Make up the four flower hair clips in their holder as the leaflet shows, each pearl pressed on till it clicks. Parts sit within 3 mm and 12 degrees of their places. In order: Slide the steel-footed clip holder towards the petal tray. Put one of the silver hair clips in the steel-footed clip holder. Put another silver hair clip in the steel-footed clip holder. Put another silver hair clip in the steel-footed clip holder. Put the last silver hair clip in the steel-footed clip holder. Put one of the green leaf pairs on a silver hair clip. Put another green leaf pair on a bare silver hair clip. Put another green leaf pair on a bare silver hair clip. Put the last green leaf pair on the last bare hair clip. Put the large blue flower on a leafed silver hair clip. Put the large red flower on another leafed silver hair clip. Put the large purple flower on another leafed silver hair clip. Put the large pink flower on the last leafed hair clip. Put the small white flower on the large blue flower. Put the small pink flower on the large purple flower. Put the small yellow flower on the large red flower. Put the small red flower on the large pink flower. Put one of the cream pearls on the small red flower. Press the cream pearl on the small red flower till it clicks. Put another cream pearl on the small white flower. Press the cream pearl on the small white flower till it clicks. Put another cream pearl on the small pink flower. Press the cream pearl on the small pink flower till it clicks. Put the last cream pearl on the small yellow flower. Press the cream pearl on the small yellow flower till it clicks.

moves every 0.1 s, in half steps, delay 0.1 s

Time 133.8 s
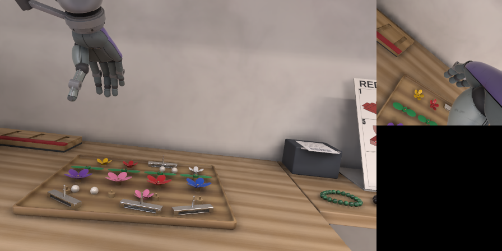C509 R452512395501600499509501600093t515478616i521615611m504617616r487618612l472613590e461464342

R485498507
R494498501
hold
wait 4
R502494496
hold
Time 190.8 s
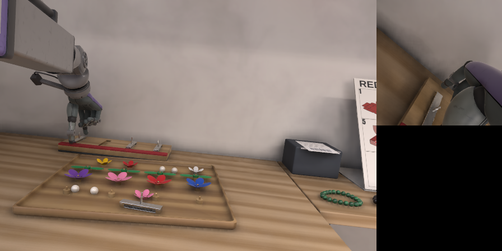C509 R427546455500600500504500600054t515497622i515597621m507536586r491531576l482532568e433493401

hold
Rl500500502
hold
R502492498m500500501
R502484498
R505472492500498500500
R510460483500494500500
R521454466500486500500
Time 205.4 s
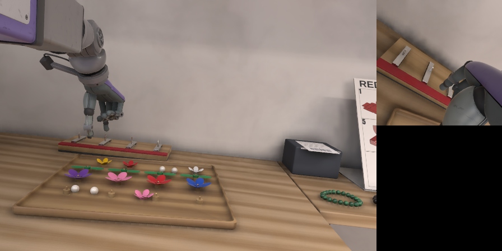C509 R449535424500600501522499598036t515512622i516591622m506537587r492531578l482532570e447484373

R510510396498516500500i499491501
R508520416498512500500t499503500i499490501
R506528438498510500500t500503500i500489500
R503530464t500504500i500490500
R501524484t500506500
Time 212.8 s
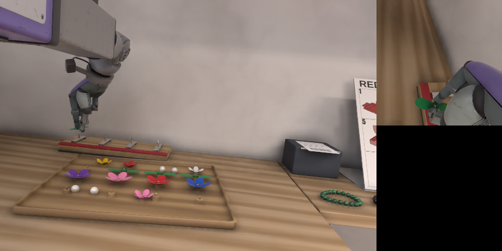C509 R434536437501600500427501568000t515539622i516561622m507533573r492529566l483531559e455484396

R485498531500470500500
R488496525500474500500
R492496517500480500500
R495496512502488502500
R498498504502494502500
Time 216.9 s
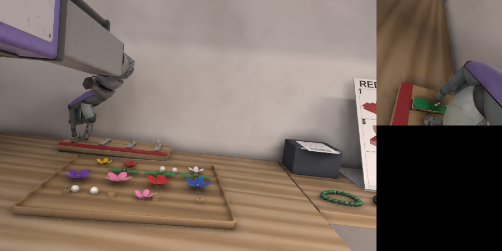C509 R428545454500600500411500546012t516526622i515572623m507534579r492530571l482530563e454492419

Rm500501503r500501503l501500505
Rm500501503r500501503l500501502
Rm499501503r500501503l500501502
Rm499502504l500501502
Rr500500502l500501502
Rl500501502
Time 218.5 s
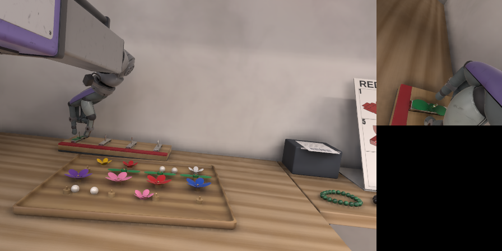C509 R428543453500600500411500546014t515525622i515571623m506536587r492531578l482532570e454491419

R538460475500520500500i500496500
R555468465502528500500t501509498i501489499m500499499r500500499l501500500
R571482454502534500500t500501500i500498500m501500500r499500500l500501501
R577492451500538500500t500501500i500499500
R579498451500540500500i499503501m500500501
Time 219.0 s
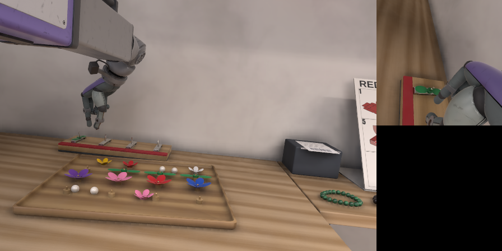C509 R441536446500600500423500564005t515529621i516563622m507536586r491531578l482532570e461484408

R579498451500538500500
R579498451500538500500
R577498451500538500500i500501500
R577498451500540500500
R579498449500540498500r501500499
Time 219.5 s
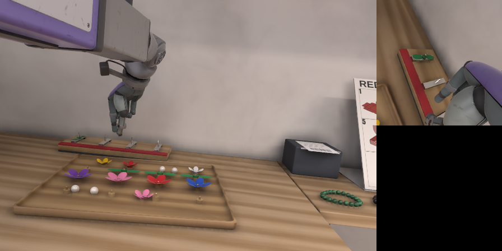C509 R460536434499600500449499586006t515529622i515565623m506536587r491531579l481532570e472484389

R579498449500540498500
R577498451500538498500
R577498451500538500500
R579498451498538500500
R579498451498540500500
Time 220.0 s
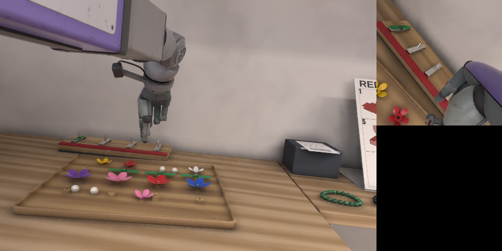C509 R477536424499600501477499597007t515529622i515565623m506536587r492532578l481533571e481484373

R577498451500538498500
R579498451500538498500
R577498451500538498500
R575504455498538498500
R566510458498534498500
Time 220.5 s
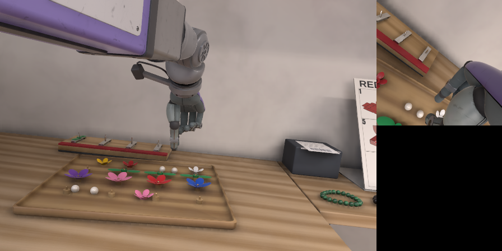C509 R498536411499600501513499599007t515529622i515565623m506536587r492532578l481533571e489484360

R555520467498528500500
R543528474500520500500
R526530484500512498500
R513522491500506498500
R504512496
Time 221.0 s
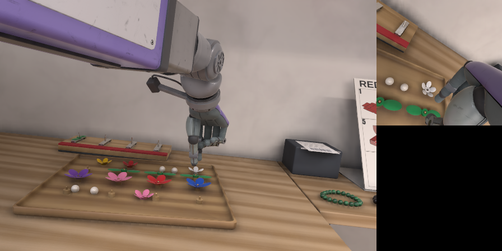C509 R509542404500600501532499595007t515529622i515565623m506536587r492532578l481533571e494489354

hold
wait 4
R500500500
hold
hold
hold
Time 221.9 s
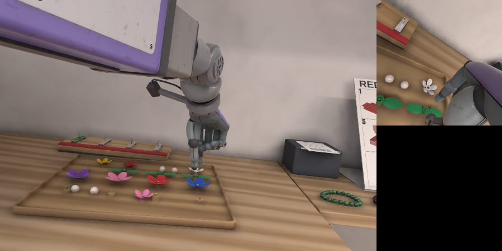C509 R509543404500600500532500595007t515529622i515565623m506536587r492532578l481533571e494490354

R498510500
R498522500
R498530498
R500526498
R500520498
R500512500
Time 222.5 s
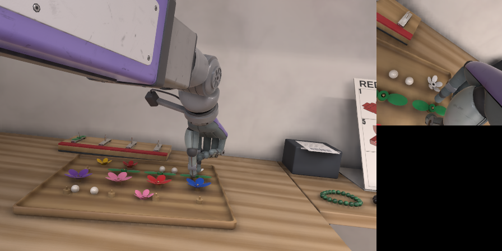C509 R509548404500600500532500595007t515529622i515565623m506536587r492532578l481533571e493494354

R500508498
R500504498
hold
hold
Rt500503500i501496499
Rt500504500i501495499
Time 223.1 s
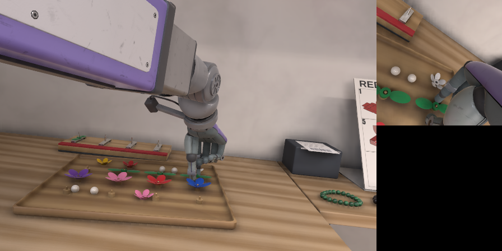C509 R509550404500600500532500595006t515529622i515565623m506536587r492532578l481533571e493496354

Rt500504500i500498500
Rt500504500i499507501
Rt500504500
hold
Rt500503500
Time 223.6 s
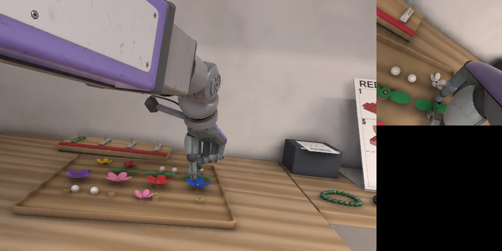C509 R509550404500600500532500595002t516535622i515568623m506536587r492532578l481533571e493496354

Rt499500500i500496500m500500499
Rt500504498i501491499m500499497r500499497l501499498
Rt499501500i500496499m500501500r499500500l501500500
Rt500501501i501496500m500501501
Rt500501500m500500501
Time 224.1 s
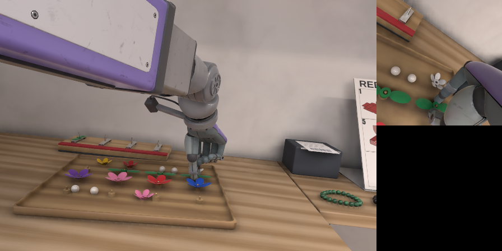C509 R509550404500600500532500595000t515538621i516563622m506536586r491531578l482532570e493496354

Rt501505497i501493498m500498496r500499496l501499497
Rt501506497
Rt501507498i501493499m500498496r501499496l502499496
Rm500498496r500499496l502500496
Rm500498496r500499496l502500496
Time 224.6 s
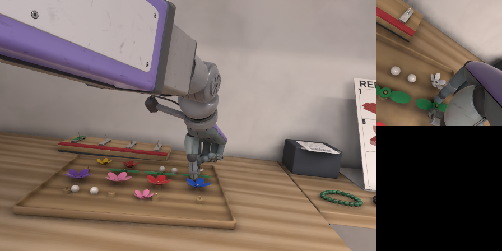C509 R509550404500600500532500595000t515538621i516562622m506534582r492530574l483531566e493496354

Rm500499496r500499496l501499496
Rt501507497m501499496r500499496l501500497
Rm501499496r500499496l500500497
R500496498m500499496r500499496
R500490498
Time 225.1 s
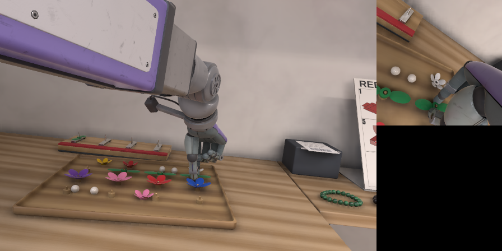C509 R509550404500600500532500595000t515538621i516561622m507533577r492529570l483531560e493496354

R500486498m500500497r500500497
R500482500
R500474500
R500464502500498500500
R495456512500490500500
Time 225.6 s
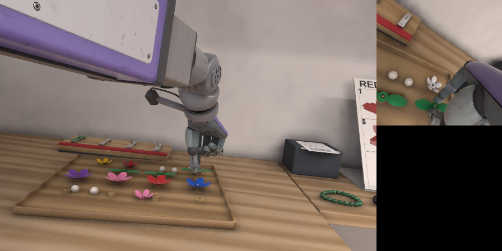C509 R509547404500600500532500595000t515538621i516561622m507532573r492528567l483531559e493493354

R488452523500480500500
R483458533500470500500
R478468538500464500500
R476480544500462500500
R476490544500462500500
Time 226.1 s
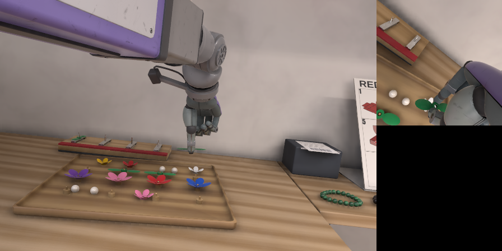C509 R506537410500600500514500599000t515538621i516561622m507532573r492528567l483531559e495485359

R476496544500460502500
R476498544500460502500
R476498544502460502500t502507498r500501498
R476498544502460500500
R476498544500460500500
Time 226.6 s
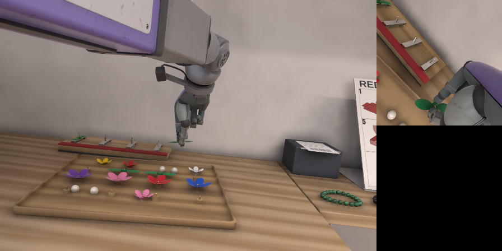C509 R499536423500600500477500597000t516538621i516561622m507532573r492529566l483531559e499484372

R476498544500460502500
R476498544500460502500
R476498544502460502500
R476498544502462500500
R476498544500462500500
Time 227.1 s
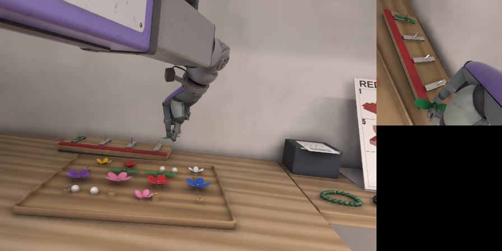C509 R493536434500600500445500583000t516538622i516561622m507532573r492529566l483531559e502484388

R478498544500462500500
R478500544500460502500
R478504542500462502500
R479508536500466500500
R483510531500472500500
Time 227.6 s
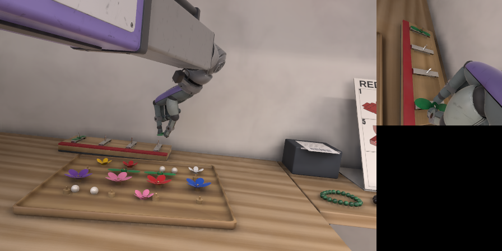C509 R487537445500600500421500561000t516538622i516561622m507532573r492529566l483531559e503485406

R486510523500478502500
R491510515500486502500
R495510508502492500500t501508497i500495499r500500498
R498506504
hold
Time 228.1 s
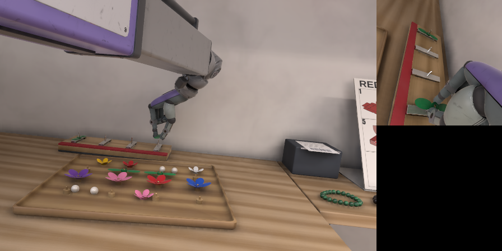C509 R484540450500600500413500549000t516538621i516561622m507532573r492529566l483531559e502488416

R500498498500500500500
hold
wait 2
R502500498500492500500
R502504498500484500500
R502508500500486500500
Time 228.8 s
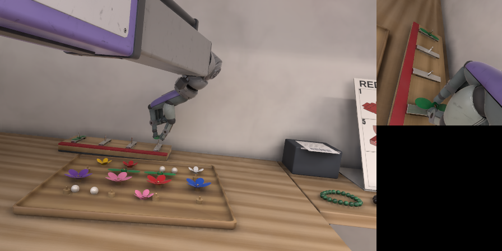C509 R484540450500600500411500546000t516538621i516561622m507532573r492529566l483531559e502488416

R500510498
R500512498
R500514498
R500514498
R500510498
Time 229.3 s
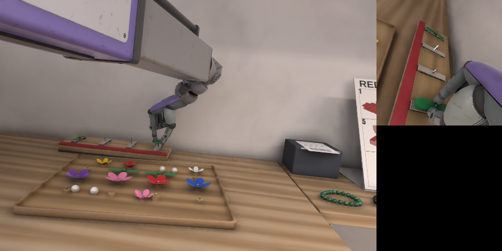C509 R484544450500600500409500542000t516538621i516561622m507532573r492529566l483531559e503491418

R500506498
Rt500506498i500496499
R500500498t500502499i500499500r500500499
Rt500499500i500501500r500500501l500500501
Rr499500500l500500499
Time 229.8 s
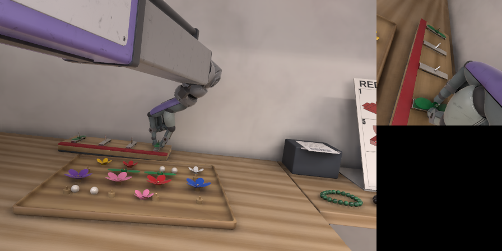C509 R484545450500600500409500542000t516538621i516562622m507532573r492529566l483531559e503493418

Rt500499500r500500499l501500500
Rt500499500i500501500r500500499l501500500
Rt500497500i499503501
Rt500492500i499506501m500501503r500500503l500500502
Rt499490500i499508500m500502507r499501505l499500505
Ri500505500m500501505r499501506
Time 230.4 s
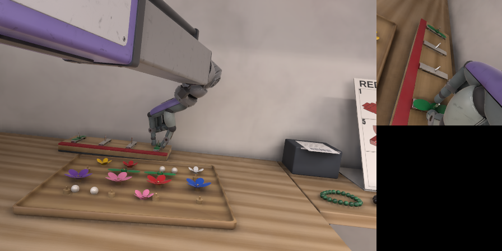C509 R484545450500600500409500542000t516535622i515564622m507532573r492529566l483531558e503493418

Rt499495500m500501503r499502505l500501508
Ri500501500m499501503r500502504
Rr500501503l500501503
Rm500501503r500500502l500501502
Rm500501503l500501502
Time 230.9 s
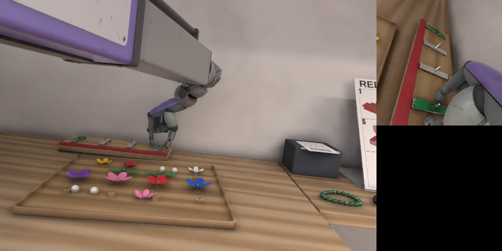C509 R484545450500600500409500542013t515525622i515571623m506535581r492532576l482531567e503493418

Rm500501503r500500502l500501502
Rm500501503l500501502
hold
R500492498m500501502
R500484498
R499472492500502500500l500500501
R497462484500508500500
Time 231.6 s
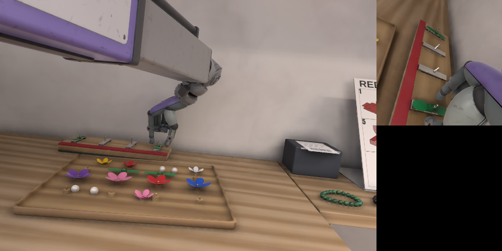C509 R484544450500600500409500542014t515525622i515571623m506537586r492531578l482533570e503492418

R491460465500516500500t500503501i500496500
R485464444500524500500t500504500i500495499
R481474428500530500500t500502500i500497500
R478486418500536500500t501508498i501491499m500499499r500499498l501500499
R476496413500538500500t500501500i500502500m500500501r500500499l501500500
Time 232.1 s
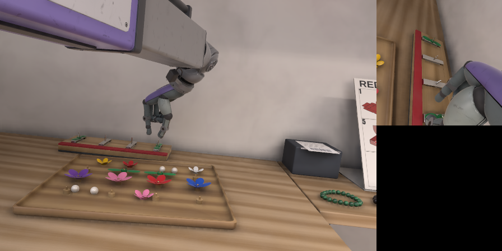C509 R481536441500600500417500555009t515527622i515566623m506537586r492531578l482532570e499485404

R476498411500538500500t500501500i500501500m500500501
R476498411500538500500l500500501
R476498411500538500500
R476502413500538500500
R477506420500536500500
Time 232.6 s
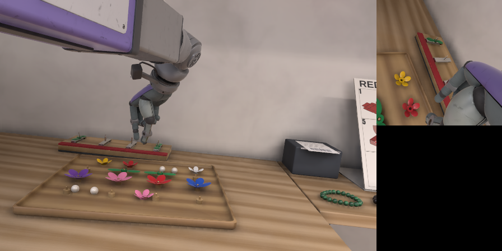C509 R475536417500600500442500581006t515530622i515566623m506536587r492531578l482532570e487484376

R482516432500530500500
R485524444500522500500
R490528461498516500500
R494526479
R499518492500504500500
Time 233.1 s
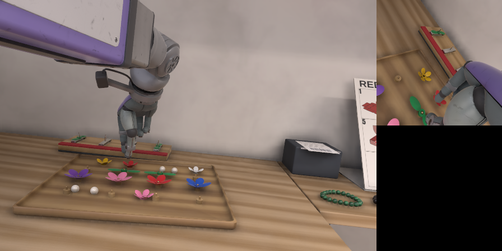C509 R471540404500600500460500592006t515530622i515566623m506536587r492531578l482532570e478488356

hold
hold
hold
R500510498500498500500
R500522498
R500530498
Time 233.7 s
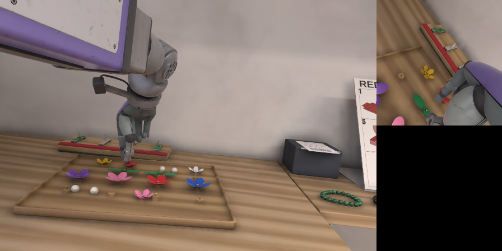C509 R471543403500600500461500592006t515530622i515566623m506536587r492531578l482532570e478490355

R500526500
R500520498
R502512498
R502508498
hold
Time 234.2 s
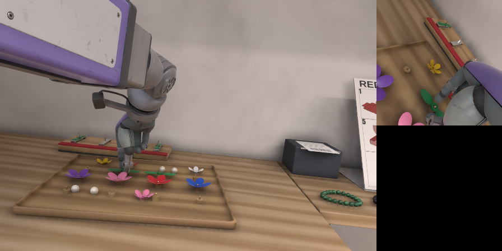C509 R471549403500600500461500592006t515530622i515566623m506536587r492531578l482532570e478495355

hold
R500500498t500501500i500502500
Rt500504500i500499500
Ri500499500
Rt500504500
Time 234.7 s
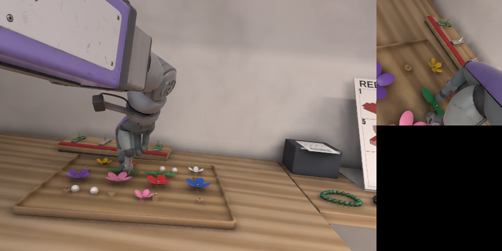C509 R471550403500600500461500592004t515532622i515566623m506536587r492531578l482532570e478496355

Rt499504501i500498500
hold
Rt500504500i500498500
Ri501496499
Ri501495499
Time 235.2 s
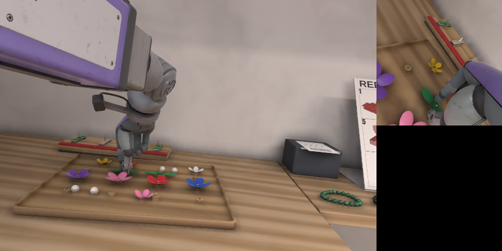C509 R471550403500600500461500592000t515537622i516563622m506536587r492531578l482532570e478496355

Ri499500500
Rt500506497i500496499m500499498r500499498l501500499
Rt501508497i501494499m500498496r500499496l502499496
Ri501493499m500498496
Rm500498496r500499496l502499496
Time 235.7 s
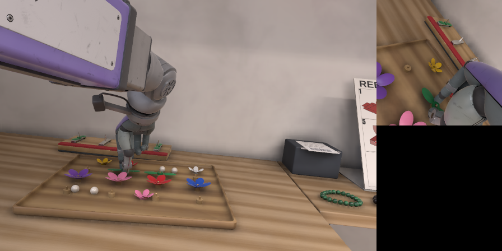C509 R471550403500600500461500592000t515539621i516562622m506535585r492531576l483531568e478496355

Ri501493499m500498496r500499496l501499496
Rt501507498m500498496r500499496l501499496
Rm500499496r500499496l501500497
Rm500499496r500499496l501500498
R500496498m500499496r500499496l500501498
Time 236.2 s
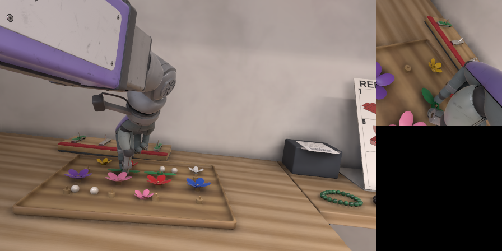C509 R471550403500600500461500592000t515538622i516561622m506534581r492529571l483530562e478496355

R500492498m501499496r500500496
R500488500m501499496l500501499
R502486500
R502478500t501508497m500500497r500500497
R500466500
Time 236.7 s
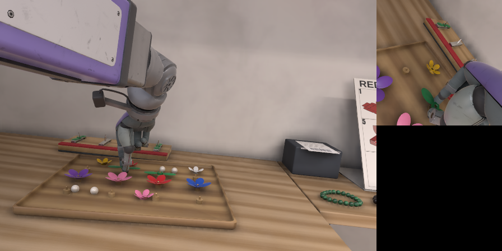C509 R471548403500600500461500592000t515538622i516561622m507532575r492529567l483531559e478494355

R495458506500506500500
R493454515500516500500
R488458525500528502500
R483466533500534500500
R480476538500538500500
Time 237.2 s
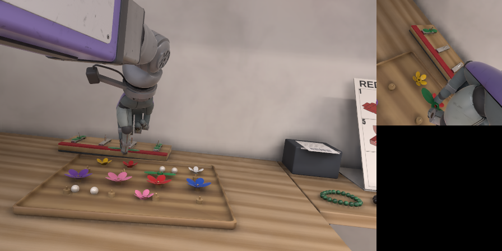C509 R469538407500600500473500596000t515538622i516561622m507533573r492529566l483531559e475487356

R480484538500540500500
R480490538500540500500
R480494538502540498500
R480498540502540498500
R480498540502540500500
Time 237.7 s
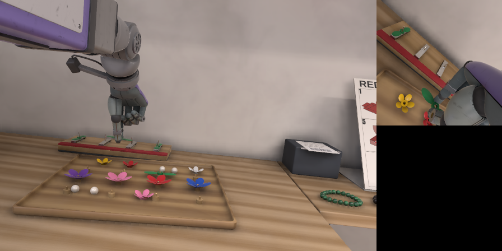C509 R464536417500600499507501600000t515538622i516561622m507533573r492529566l483531559e464484363

R478498540502540500500
R478498538500542500500
R480498538500540498500
R480498538500540498500
R480498538502540500500
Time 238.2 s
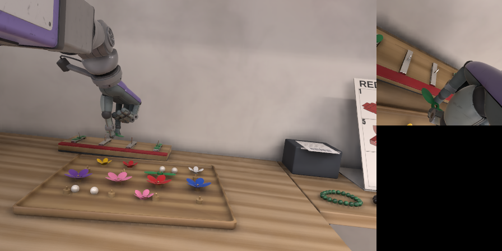C509 R458536427500600499541500591000t515538622i516561622m507533573r492529566l483531559e451484374

R480498538502542500500
R480498538500540500500
R480498540500540500500
R482498539500540500500
R480498538500540500500
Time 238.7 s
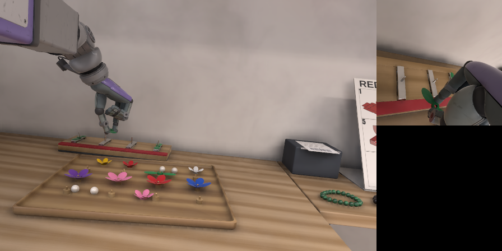C509 R453536437500600500570500572000t515538622i516561622m507533573r492529566l483531559e440484388

R480498538500540500500
R480500538500540498500
R480504538500540498500
R483506537500536500500
R485508531500532500500
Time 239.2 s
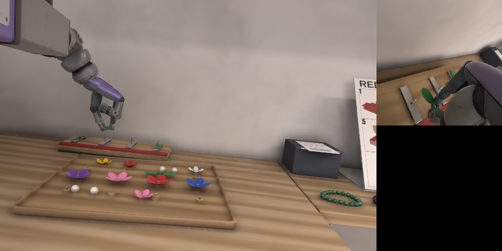C509 R448537447500600500590500544000t515538622i516561622m507533573r492529566l483531559e429485405

R488510525500526500500
R490510517500518500500
R495510510500512500500
R500508504
hold
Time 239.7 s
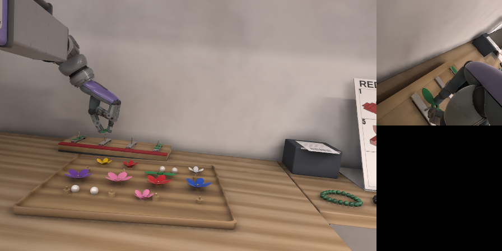C509 R446540452500600500596500527000t515538622i516561622m507533573r492529566l483531559e424487416

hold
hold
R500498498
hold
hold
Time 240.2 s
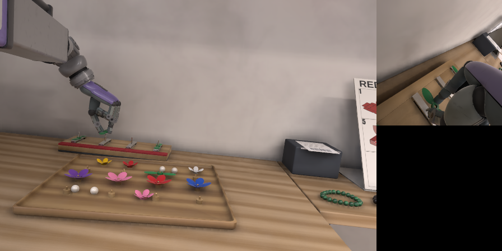C509 R445540452500600500596500527000t515538622i516561622m507533573r492529566l483531559e424488416

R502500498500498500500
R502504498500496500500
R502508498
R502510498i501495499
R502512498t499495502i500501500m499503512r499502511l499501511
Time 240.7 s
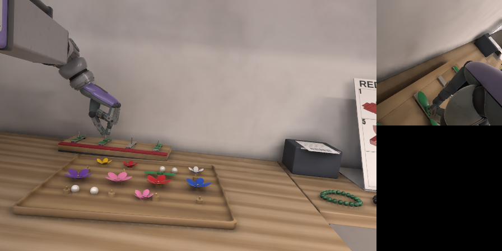C509 R446541452500600500596500529000t516544620i517556621m507533573r492529566l483531559e424489416

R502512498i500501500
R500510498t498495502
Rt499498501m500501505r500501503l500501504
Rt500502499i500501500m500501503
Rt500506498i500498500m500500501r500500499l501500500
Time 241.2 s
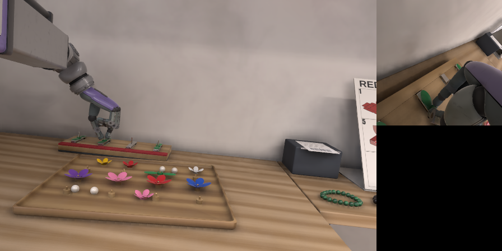C509 R446544453500600500596500529000t515538622i517557621m506536584r491531577l482532569e424491416

Rt500503498i499500500
Rt500493500i499507501m500500501r500500499l501500500
Rt500486501i499513502r500500501l500500501
Rt500486501i499512501m500501502
hold
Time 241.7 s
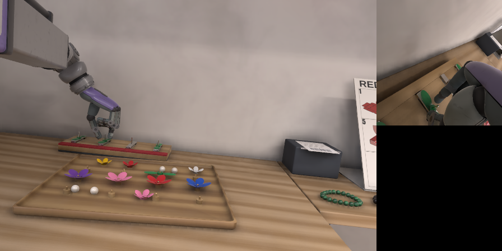C509 R446544453500600500596500529005t515531622i516566623m506536586r492531578l482532570e424491416

hold
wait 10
R502498496
hold
hold
hold
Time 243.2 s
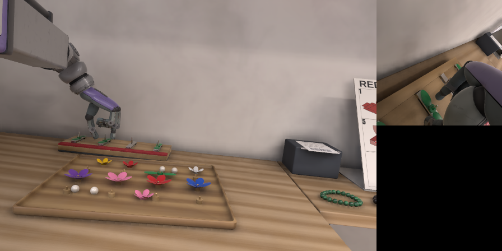C509 R446544452500600500596500529013t515525622i515570623m506537587r492531578l482532570e424491416

R502488498
R504478496500498500500t500503500i500495500
R513466485500492500500t500503499i500494499
R525462472500486500500t500511497i501487498m500499497r500499497l501500499
R538466455500478500500t500503500i500499500m500499500r500500499l500501501
R552474441500470500500t501506498i501495499m500499499r500500499l501500500
